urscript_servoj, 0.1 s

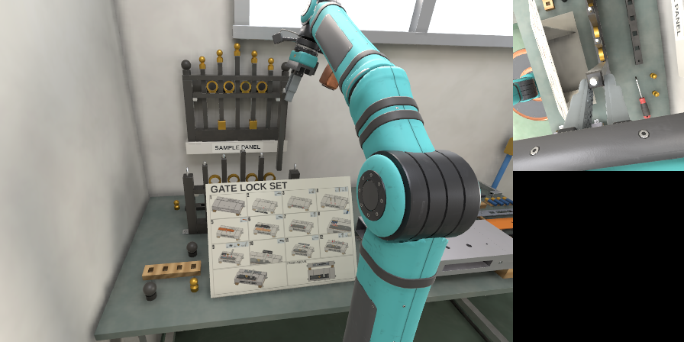R joints 22 -1 68 19 112 95, 578 -135 473, 11 29 -95, 94 -34 0, 15. Base. Camera -70 323 615, 78 -44 -44, -47 -88 3
servoj([0.3847, -0.0092, 1.1831, 0.3382, 1.9506, 1.6659])
rq_move(220)
set_base([0.000, 0.000, 0.0000])

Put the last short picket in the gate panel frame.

servoj([0.3849, -0.0269, 1.2411, 0.3334, 1.9128, 1.6516])
rq_move(241)
set_base([0.000, 0.000, 0.0001])
